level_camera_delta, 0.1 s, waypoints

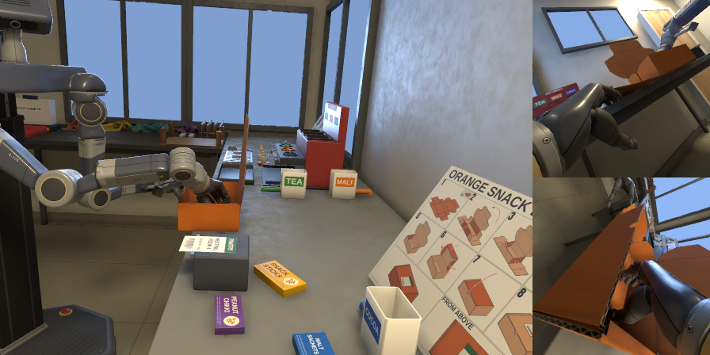R -118 407 1076, 50 86 9, -9 -5 99, 62, tips 11 11 124, 20 86 125, 4 88 125, -13 89 122, -27 91 109. L -255 464 1400, 66 50 -56, -43 86 27, 88, tips 15 5 124, 22 -98 125, 4 -99 125, -12 -99 122, -28 -99 105. Base. Camera 1204, 1 25 97, 100 -6 0

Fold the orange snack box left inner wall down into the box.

R500508498500500501506t504496500i501501500m500499500r500500500l500500500 L503430481500500500501t499501500i499500499m499499499r500500500l500500500 B501500500
